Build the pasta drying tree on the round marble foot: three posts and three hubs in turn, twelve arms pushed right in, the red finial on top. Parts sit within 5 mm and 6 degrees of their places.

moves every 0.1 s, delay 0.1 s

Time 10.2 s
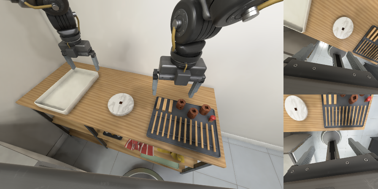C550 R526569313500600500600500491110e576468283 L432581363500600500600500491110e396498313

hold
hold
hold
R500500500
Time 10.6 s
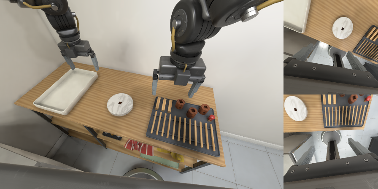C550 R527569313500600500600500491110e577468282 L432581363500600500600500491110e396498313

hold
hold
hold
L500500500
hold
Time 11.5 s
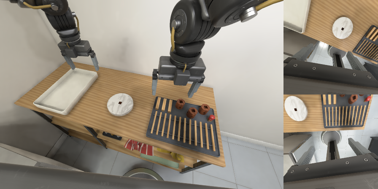C550 R526570313500600501600500491110e575468283 L431581363501600500600499490110e395498313

R500554530506501496500 L457506524510508484460e449529480
R502561535507502496460 L451506526514507482460e442539476
R503561537509502497460 L454504524515506482460e446542474
R504560537510502498467e484547543 L467499519513503484471
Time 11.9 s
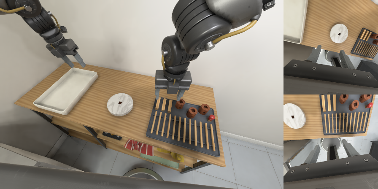C550 R527589323505600508599496489066e567478296 L417583372521597511596482480053e378508306

R506560537511502498500e486552541 L481496513510501487500
R507560539512503498500e491559540 L495495507506500493500
R507559541513503498500e496565537
R504558542514503498500e499569534 L501499501
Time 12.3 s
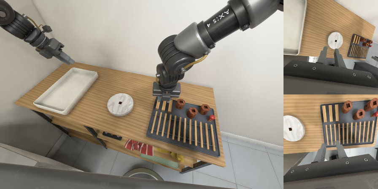C550 R529612338509598520599494485033e562497312 L408582377538589524591468474024e367518300

R503558543515503498500e499572529 L500500501500500500500
R503557543517504498500e494569522
R503557542518504498500e495574517 L500500499
R503557542519504498500e491573511
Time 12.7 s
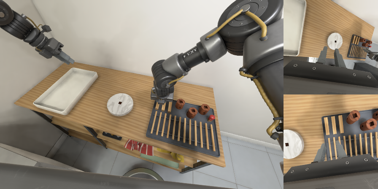C550 R530635353512592537598495480033e561524323 L408582378538589524591468473024e366518299

R502556539520504499500e494575507
R502548531518504499500e492564501
R502537520514503499500
R501520510508502500500
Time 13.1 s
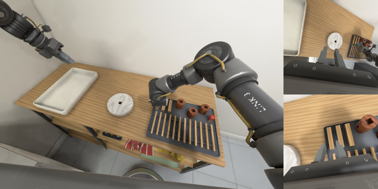C550 R531655368517581556597498474033e558551326 L408582378538589524591468473024e366518299

hold
R501500500502500500500
hold
hold
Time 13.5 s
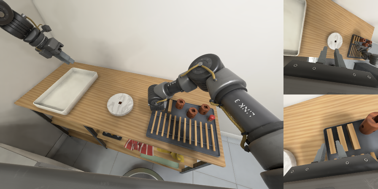C550 R531660371518577562596500472033e557557325 L408582378538589524591468473024e366518300

hold
hold
R500512501
R500523502
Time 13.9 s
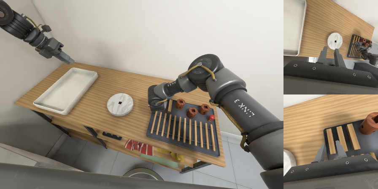C550 R531661370518576562596500473033e556557325 L408582378538589524591468473024e366518299

R500528501499501501500
R500523501
R500516500
R500510499
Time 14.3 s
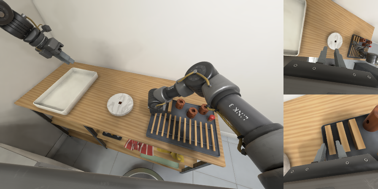C550 R531669371518577561596500472033e555564324 L408582378538589524591468473024e366518299

hold
hold
R500500500
R500500500500500500467
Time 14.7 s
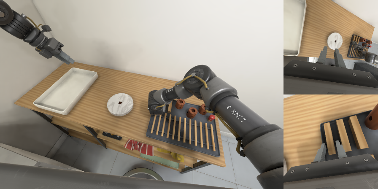C550 R531672371518577561596500472033e555566324 L408582378538589524591468473024e366518299

hold
hold
hold
hold
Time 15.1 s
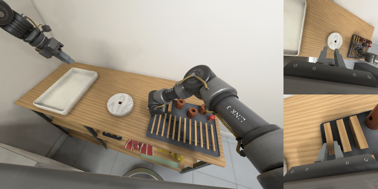C550 R531672371518577561596500472021e555566324 L408582378538589524591468473024e366518299

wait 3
R500488500
R499475500500500501500
R494460502499505509500
R488456502498511519500
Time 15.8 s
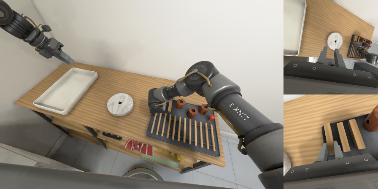C550 R530666371517577561596501472021e556563324 L408582378538589524591468473024e366518299

R480460504496516526500
R473470505493518529500
R467480506491520529500
R464486507490520528500
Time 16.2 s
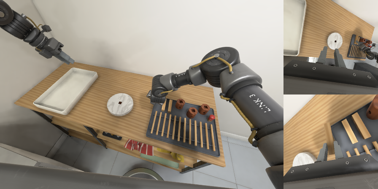C550 R522652372502584554583529452021e565552326 L408582378538589524591468473024e366518300

R462489507488521528500
R461490507487520527500
R460490506486521527500
R459491505485520526500
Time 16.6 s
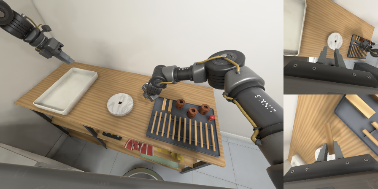C550 R508648375484590541552543427021e569554326 L408582378538589524591468473024e366518299

R457490505485520526500
R454490504484519526500
R451489503483519526500
R449488502483518526500
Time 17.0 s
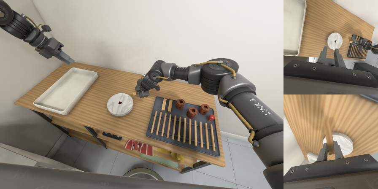C550 R493645377466589531520539410021e567560325 L408582378538589524591468473024e366518299

R447488500483516527500
R446491497484515528500
R448500495484513529500
R455510494485511528500
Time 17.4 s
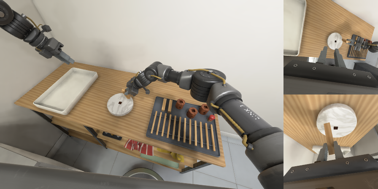C550 R471641377439576521485515402021e560569324 L408582378538589524591468473024e366518299

R472517495490507519500
R488517498
R498513499
R500508499
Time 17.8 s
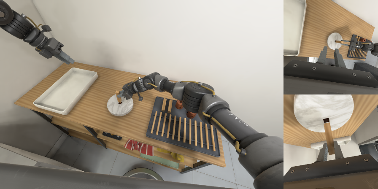C550 R461645375425564518476499403021e555581319 L408582378538589524591468473024e366518299

R501504499
hold
hold
hold
R500502500500502500500
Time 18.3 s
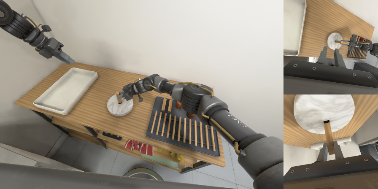C550 R461648375425564519476500403021e554583319 L408582378538589524591468473024e366518299

R499504500500504500500
R499507500
R500508500
R501511500
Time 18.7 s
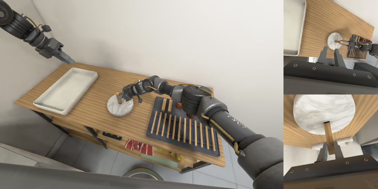C550 R461650375426564521472500404021e554584318 L408582378538589524591468473024e366518299

R500513500
R500513500500500499500
R500510500
R501506500
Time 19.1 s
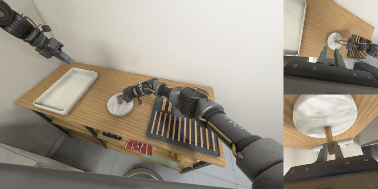C550 R461654375426564521472500404021e552586317 L408582378538589524591468473024e366518299

hold
hold
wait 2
R500501500500500500515
hold
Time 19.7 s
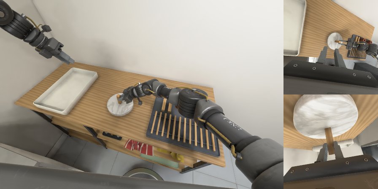C550 R461655375426564521472500404021e551587317 L408582378538589524591468473024e366518299

hold
hold
hold
hold
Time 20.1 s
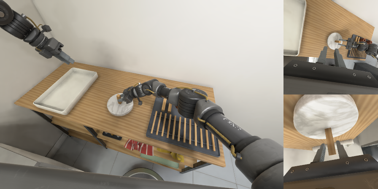C550 R461656375426564521472500404036e551587316 L408582378538589524591468473024e366518299

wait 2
R505492498
R510484497500501500500
R520470496498505499500
R528463495496510497540
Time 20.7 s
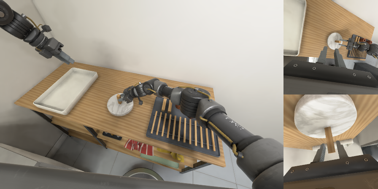C550 R462653375426564521472500404036e555586317 L408582378538589524591468473024e367518299

R534468498495519496540
R537483501494528495540
R540497505495534496540
R544504508497536497528
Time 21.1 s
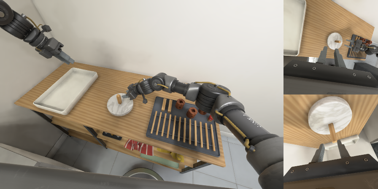C550 R474642374436569533451496413050e571583319 L408582378538589524591468473024e366518299

R551510510499537499500
R556513510501537501500
R562515510502536502500
R566514510504536503500
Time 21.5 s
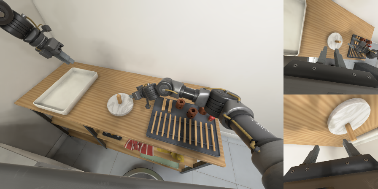C550 R493645377459571557416496445078e582589315 L408582378538589524591468473024e366518299

R572513509505537503500
R575512506506536503500
R579510503506536502500
R582507500505536501500
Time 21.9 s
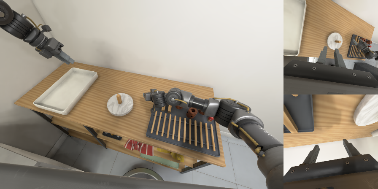C550 R519650381488566574401493490078e593596308 L408582378538589524591468473024e366518299

R584503496504536499500
R584500492503536497500
R582497488502537495500
R575497484500536494500
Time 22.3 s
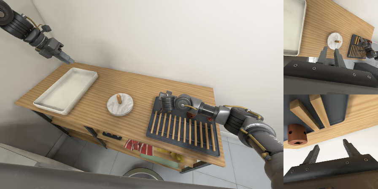C550 R546651380519562576405492530078e603601301 L408582378538589524591468473024e366518299

R556502485500529493500
R535507488500522494500
R516507494500512495500
R505503498500506498500
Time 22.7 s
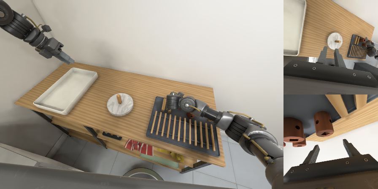C550 R573652374555558560427499568078e604606296 L408582378538589524591468473024e366518300

hold
hold
hold
R500516499500499500500
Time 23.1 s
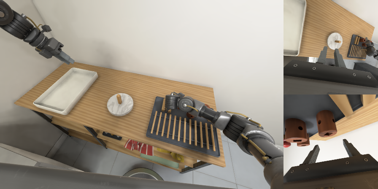C550 R575652373559557557431500572078e602606296 L408582378538589524591468473024e366518299

R500532500
R500538500
R500530500
R500521499
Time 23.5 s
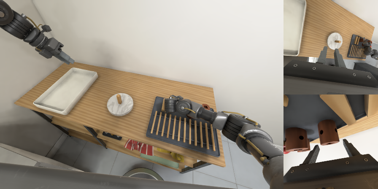C550 R575661374559557557430500572078e600606298 L408582378538589524591468473024e366518299

R499513499
R499506499
hold
hold
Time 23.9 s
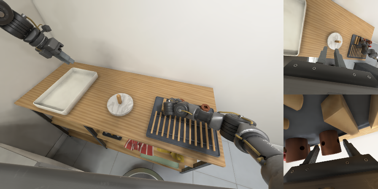C550 R574668373559557557430500572078e598606298 L408582378538589524591468473024e366518299

R501500500500500500460
R501500500500500500460
R500500500500500500460
R500499500500500500460
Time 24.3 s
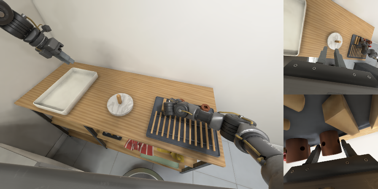C550 R575668373559557557430500572060e599606298 L408582378538589524591468473024e366518299

R500500500500500500490
R500500500500500500490
R500500500500500500490
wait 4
R500489500
R498477500500498500500
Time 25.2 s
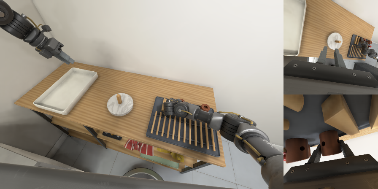C550 R574668373559557557430500572057e599606298 L408582378538589524591468473024e366518299

R487462502498491503500
R473456503496483505500
R456456505495475507500
R441464506496471507500
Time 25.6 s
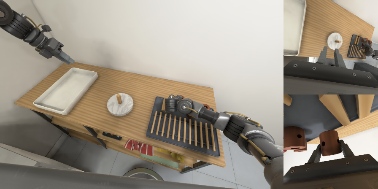C550 R570656374550561561423499564057e603606296 L408582378538589524591468473024e366518299

R430472507497468507500e486513495
R425477506497467506500e478513498
R424481505498466505500e474511501
R423482503499466504500e472506507
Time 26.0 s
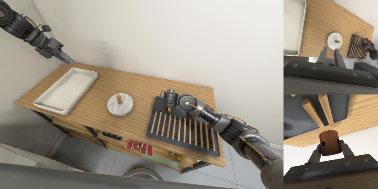C550 R546644376518568571404495529057e598611294 L408582378538589524591468473024e366518299

R423484502500466503500e472501511
R423485501501467503500e472494516
R423486501502467502500e472488520
R423487499502467501500e471485522
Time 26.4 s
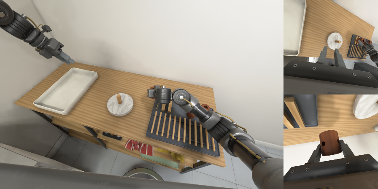C550 R516638377483568571401491485057e587612298 L408582378538589524591468473024e366518299

R424486499503468500500e469482523
R425487498504469500500e466479522
R424488499506469500500e463478521
R425491499507470501500e460477518
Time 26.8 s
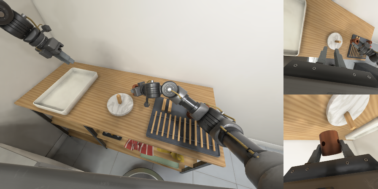C550 R491633377458566562413491451057e575605306 L408582378538589524591468473024e366518299

R432499500508471502500e461481514
R442507500509473502500
R464514500507482501500
R485515500
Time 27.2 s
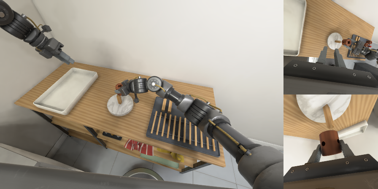C550 R464631377435560547439497421057e561598312 L408582378538589524591468473024e366518299

R499513500
R502508500
hold
hold
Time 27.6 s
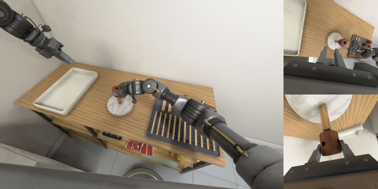C550 R457636377430558542449500414057e557598311 L408582378538589524591468473024e366518299

R500501500
hold
hold
R501499500
